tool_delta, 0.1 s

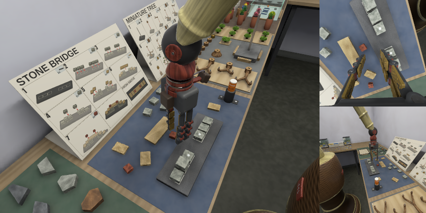R 35 462 369, -1 100 0, 57 1 -82, 43. Base. Camera 545, -3 70 72, 100 4 0

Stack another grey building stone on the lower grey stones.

R522453509500500528500 B500500500
